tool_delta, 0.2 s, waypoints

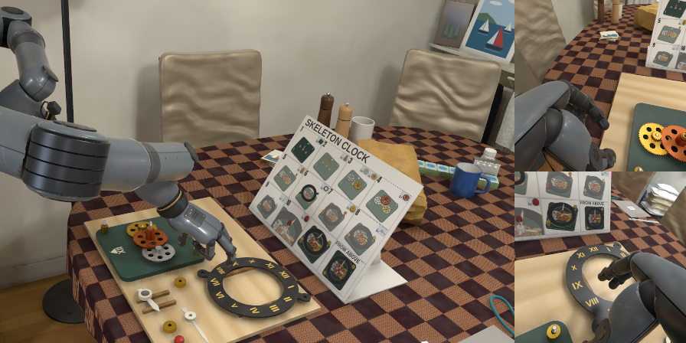R -38 660 937, 5 95 31, 95 5 -30, 95, tips 17 -7 123, 29 104 124, 6 105 124, -13 41 66. L -321 583 1088, 45 84 -29, -40 -11 -91, 13, tips 16 -26 123, 25 -67 125, 6 -43 74, -13 -40 67. Base. Camera 736, 5 44 90, 99 -11 0

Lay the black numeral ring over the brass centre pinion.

R493508501501494491474t500515501i499486501m500488500r500500500 L500500500500500500501t500500500i499500500m500500500r500500500 B500500500
